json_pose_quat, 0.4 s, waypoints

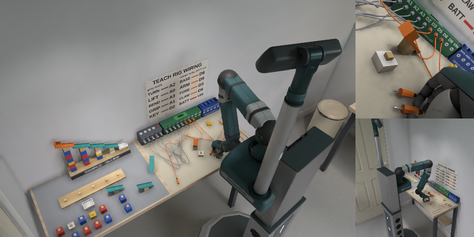R 371 -69 -4, 1 0 -100, 96 -26 1, 4, tips 17 32 106, 18 59 107, 6 43 74. Base. Camera -348 838 1449, 53 -45 -71, -63 -77 1
{"arm": {"position": [0.371, -0.069, -0.004], "rotation": [0.003, 0.795, 0.606, 0.003], "gripper": 0.004, "thumb": [0.017, 0.032, 0.106], "index": [0.018, 0.059, 0.107], "middle": [0.006, 0.043, 0.074]}, "base": [0.000, 0.000, 0.000]}

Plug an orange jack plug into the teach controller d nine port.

{"arm": {"position": [0.370, -0.069, -0.006], "rotation": [0.002, 0.795, 0.606, 0.002], "gripper": 0.000, "thumb": [0.019, 0.049, 0.097], "index": [0.021, 0.044, 0.099], "middle": [0.006, 0.043, 0.071]}}
